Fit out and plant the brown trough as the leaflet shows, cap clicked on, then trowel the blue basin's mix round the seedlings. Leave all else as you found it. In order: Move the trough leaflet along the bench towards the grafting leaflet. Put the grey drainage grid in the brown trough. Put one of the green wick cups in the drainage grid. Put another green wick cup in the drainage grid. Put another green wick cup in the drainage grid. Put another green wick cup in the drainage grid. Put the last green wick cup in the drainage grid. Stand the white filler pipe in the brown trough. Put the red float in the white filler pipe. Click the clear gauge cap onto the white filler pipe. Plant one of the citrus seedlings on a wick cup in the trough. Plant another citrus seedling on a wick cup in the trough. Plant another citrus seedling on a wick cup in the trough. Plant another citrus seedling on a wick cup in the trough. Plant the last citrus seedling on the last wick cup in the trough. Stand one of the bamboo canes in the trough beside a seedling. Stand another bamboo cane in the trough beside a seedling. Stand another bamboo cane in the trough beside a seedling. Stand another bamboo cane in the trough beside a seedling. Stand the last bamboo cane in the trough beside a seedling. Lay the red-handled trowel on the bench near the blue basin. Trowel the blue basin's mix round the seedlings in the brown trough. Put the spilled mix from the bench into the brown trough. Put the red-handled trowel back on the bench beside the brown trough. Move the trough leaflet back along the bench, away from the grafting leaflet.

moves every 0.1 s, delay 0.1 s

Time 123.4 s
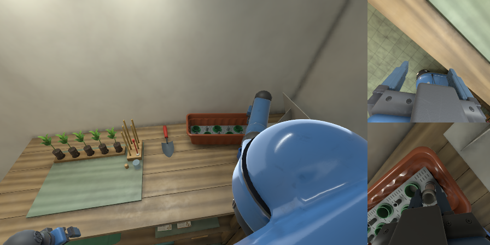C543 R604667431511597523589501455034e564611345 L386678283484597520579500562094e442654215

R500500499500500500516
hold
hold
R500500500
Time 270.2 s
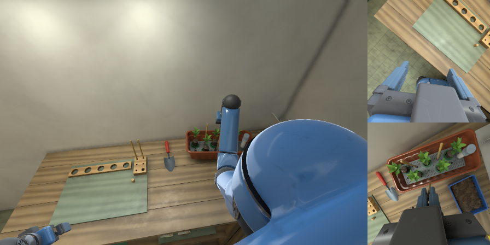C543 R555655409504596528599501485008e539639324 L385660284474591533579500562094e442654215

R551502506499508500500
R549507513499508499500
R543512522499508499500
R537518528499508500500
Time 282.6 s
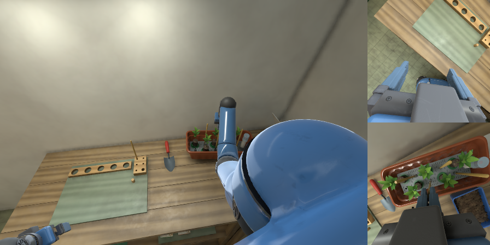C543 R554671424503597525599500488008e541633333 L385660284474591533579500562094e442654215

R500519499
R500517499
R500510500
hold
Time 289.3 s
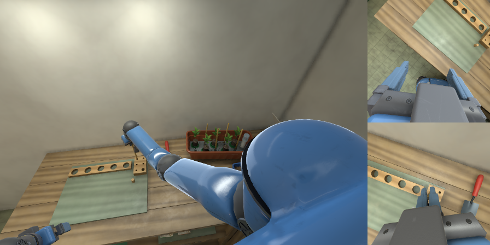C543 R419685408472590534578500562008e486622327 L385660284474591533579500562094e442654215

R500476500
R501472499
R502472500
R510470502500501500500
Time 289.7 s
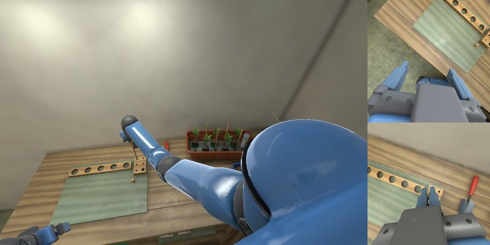C543 R419675408472590534578501562008e487623327 L385660284474591533579500562094e442654215

R520469504500503500500
R532473505500506500500
R543477508500508500500
R549482509500508500500
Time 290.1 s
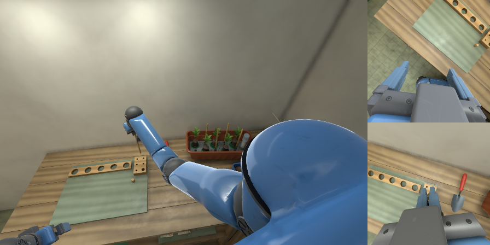C543 R430662409474590536582501557008e491626326 L385660284474591533579500562094e442654215

R550484509500509500500
R550487509499509500500
R550490510499509500500
R551493510500509499500
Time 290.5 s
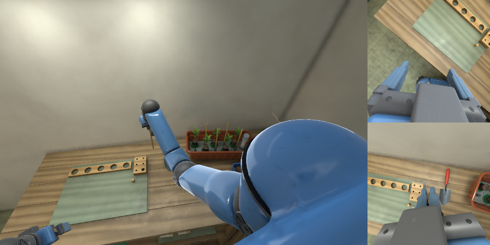C543 R452655414479590539589501546008e500631326 L385660284474591533579500562094e441654215

R552494510500509499500
R552497509500509500500
R552498509500509500500
R552500509500509500500
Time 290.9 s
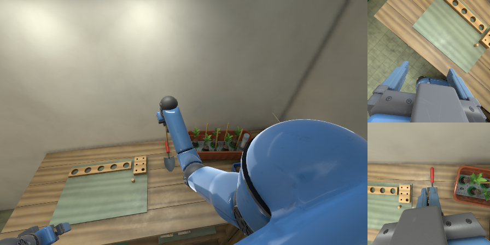C543 R475653418484590541594501533008e510635326 L385660284474591533579500562094e442654215

R552501509500509500500
R551502509500509499500
R550504509500509499500
R549511508500509500500
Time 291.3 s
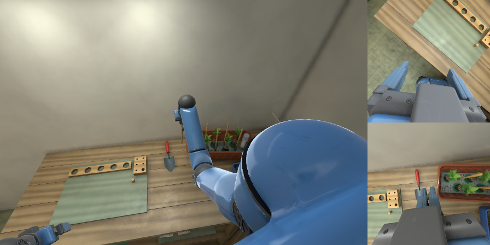C543 R498654422490590543598501520008e519637327 L385660284474591533579500562094e442654215

R546519508500509500500
R537530507500507500500
R527536505500505500500
R515524502
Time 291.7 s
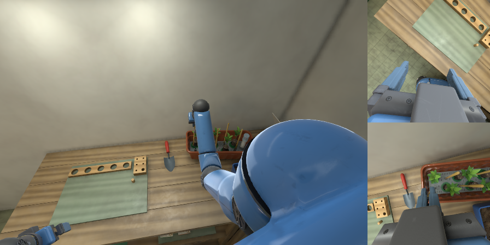C543 R516665425495590543600502508008e526639325 L385660284474591533579500562094e441654215

R504507500501501499500
hold
hold
R499503499499500500500
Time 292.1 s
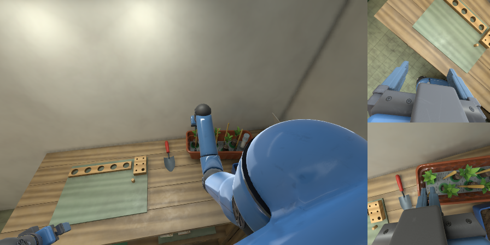C543 R519669425497590544600501506008e528640323 L385660284474591533579500562094e442654215

R500507499
R500513500
R500517500
R500519500
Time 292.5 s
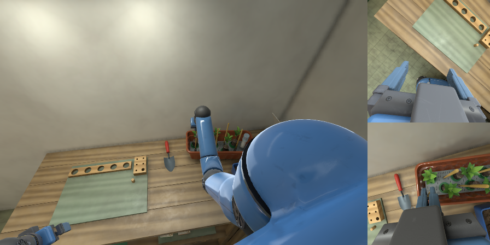C543 R519673425497590543600501506008e527640323 L385660284474591533579500562094e441654215

R500517499
R500510499
hold
hold
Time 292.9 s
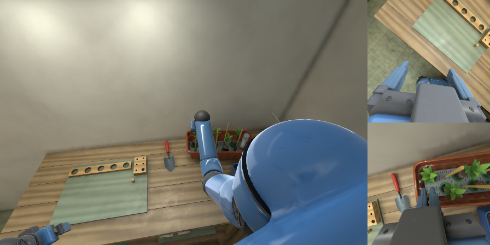C543 R519679425497590544600501506008e528641321 L385660284474591533579500562094e442654215

R500500500
R500500500500500500516 L500497500
L499483502504500503500
R500497499 L497467505507500506500
R500485493 L497460506508499507500
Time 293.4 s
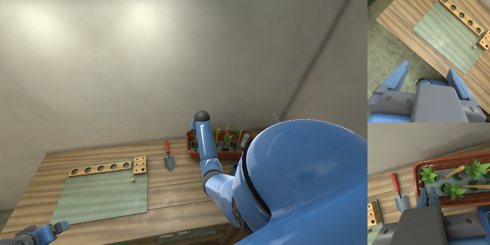C543 R519679425497590544600500506009e528641321 L385655285471588537579500562094e441654215

R499474487500500500530 L497462506508499506500
R488473487501499500500 L498477504505500504500
R474479490503498500500
R460493495504497500500
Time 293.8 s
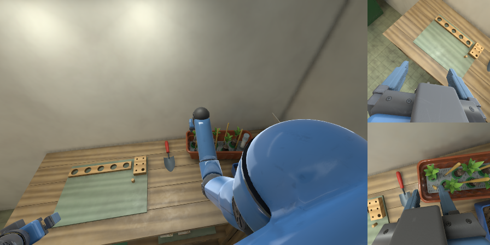C543 R515669420496589545600501507046e527643319 L383642287464582544578500562094e438653219

R452507499505496500500
R450517501505496500500 L500500500
R452522501505496501500
R456526501505496501500
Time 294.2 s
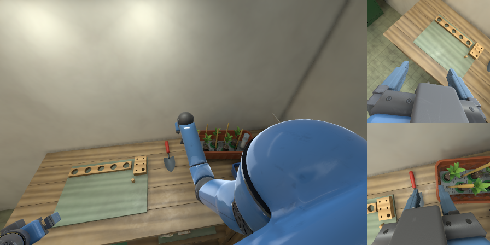C543 R494673420494586551599500513046e521644316 L384642287464582544578500562094e438653219

R458529500504496501500
R458530500504497501500
R460527500503498501500
R475516499
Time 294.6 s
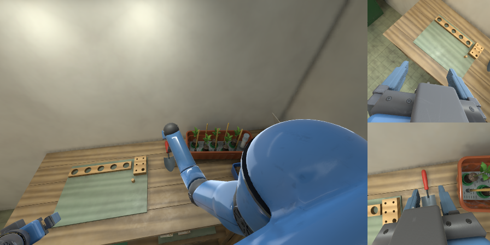C543 R475687420490583556598499518046e514643315 L384642287464582544578500562094e438653219

hold
hold
hold
hold
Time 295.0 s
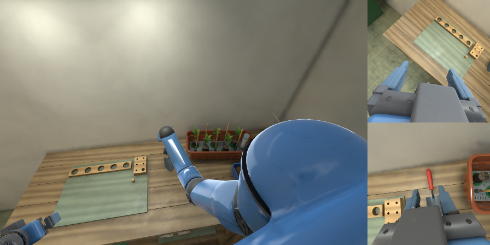C543 R471689420490582556598500518046e512642315 L384642287464582544578500562094e438653219

hold
R500502500 L499502500
R499507500e500507500 L499507500e500507499
R500514500e500516500 L500514500e500516500
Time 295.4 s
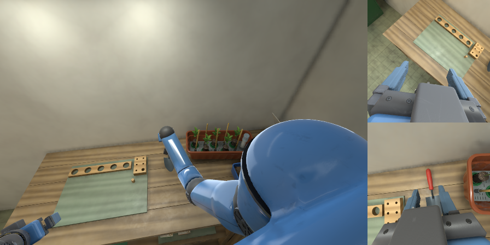C543 R471690420490582556598500518046e512642315 L384643287464582545578500562094e438653219

R500520500e500521500 L501520500e500521499
R500525501e500521500 L500525500e503522497
R500525500e500521500 L500524500e502521497
R500521500e500521499 L500521500e501520498
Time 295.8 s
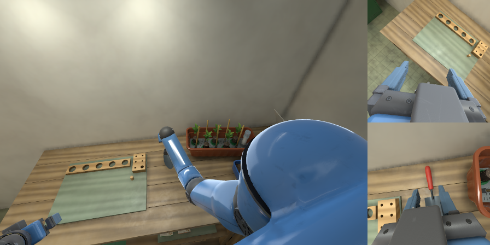C543 R471691420490582556598500518046e512641315 L384644287464582544578500562094e439652218

R500518500e500520499 L500519500e500520499
R500519500e500520500 L500520499e500520499
R500519500e500521499 L500519500e500520500
R500520500e500521499 L500519500e500520500
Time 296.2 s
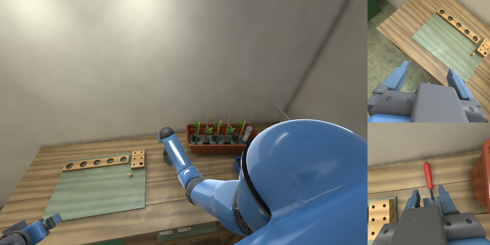C543 R471691420490582556598500518046e512641315 L384644287464582545578500562094e439652218

R500518500e500520499 L500518500e500520500
R500514500e500520499 L500514500e497519503
R500507500e500514499 L500507500e496513504
hold
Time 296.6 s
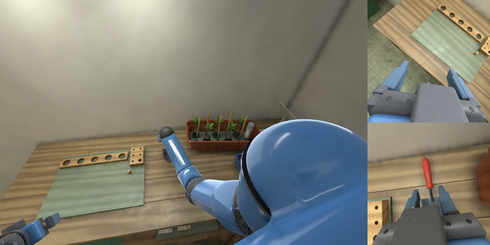C543 R471689420490582556598500518046e512641315 L384642287464582545578500562094e439652218

hold
hold
hold
R500510503500499500500
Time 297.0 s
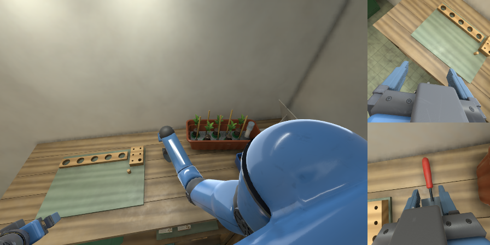C543 R471689420490582556598500518046e512642315 L383642287464582545578500562094e438653219

R499520507
R498521510
R498518510
R498516510
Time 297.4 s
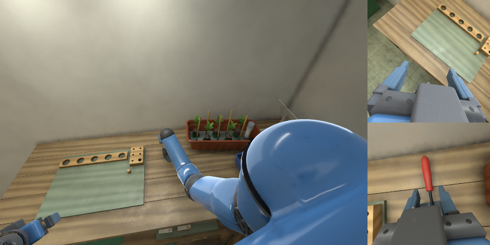C543 R470697423489582556598500519046e511641318 L384642287464582544578500562094e438653219

R498515510
R498515511
R498515510
R499509506
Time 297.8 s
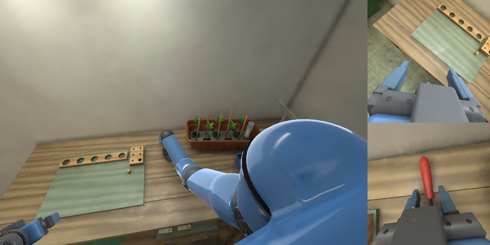C543 R469704428489582556598500519046e508636325 L383642287464582545578500562094e438653219

hold
hold
R500499499501500500460
R500499499501500500460
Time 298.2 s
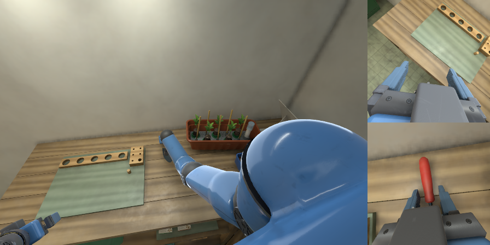C543 R469705429489582556598500519046e508634327 L383642287464582544578500562094e438653219

R500500500500500500460
hold
hold
R500499499500500500468
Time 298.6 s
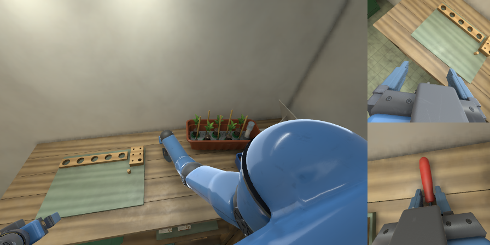C543 R469706429489582557598500519025e508634327 L383642287464582544578500562094e438653219

R500499499
R500499500
hold
hold
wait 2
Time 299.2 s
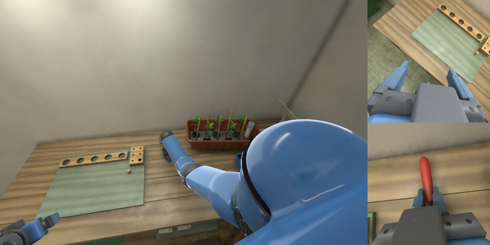C543 R469706429489582556598500519022e508634327 L383642287464582544578500562094e438653219

R500489499
R500478497500499500500
R497473486500493500500
R494474473500487500500
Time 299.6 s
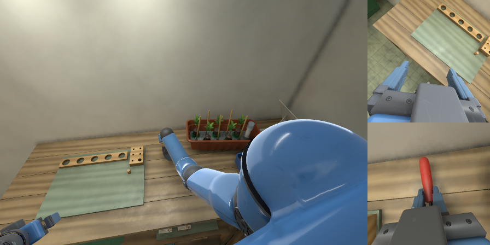C543 R469699428488582556598500521022e509636324 L384642287464582544578500562094e438653219

R492478464500484500500
R491483459500482500500
R490487459500481500500
R490489459500481500500
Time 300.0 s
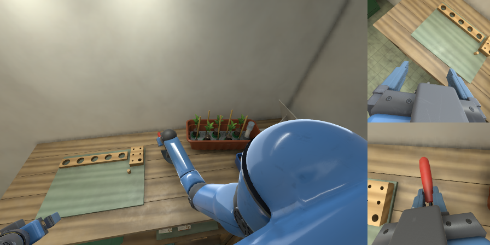C543 R465690412474582551589500545022e514645311 L383642287464582544578500562094e438653219

R491491460500481501500
R491492460500481501500
R491493460500481500500
R491495460500481500500
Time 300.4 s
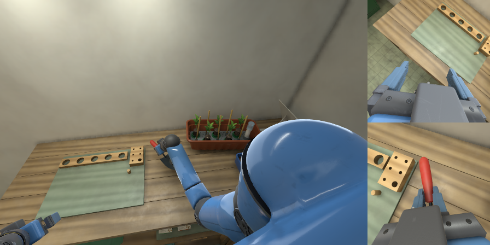C543 R461686394460582542573500569022e519650300 L383642287464582544578500562094e438653219

R492497460500481500500
R492498460500481500500
R491499460499480500500
R492501460499480500500
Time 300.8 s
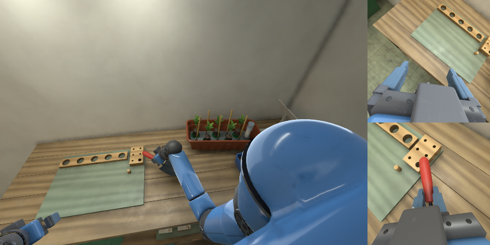C543 R457685376450582529550499587022e523652291 L383642287464582544578500562094e438653219

R493503461500481500500
R493504461500481501500
R493505460500481501500
R493506460500481500500
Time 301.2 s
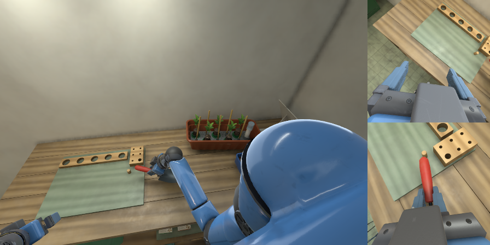C543 R454686359444581513522500598022e526654284 L383642287464582544578500562094e438653219

R493507459500481500500
R493507458499482500500
R493506454499483500500
R493505453500486500500
